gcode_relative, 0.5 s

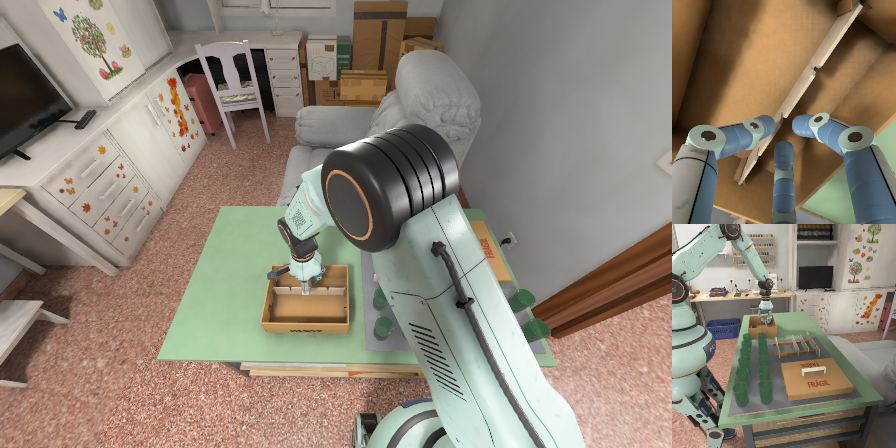R 382 316 877, -5 -1 -100, 100 5 -5, 18, tips 0 -17 147, 15 9 147, -14 8 147. Base. Camera 45 214 1567, 64 4 -77, 6 -100 0

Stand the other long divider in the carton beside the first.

G91 G1 X45.9 Y-48.0 Z37.9 A0.1 B-0.4 C0.0 S18.3
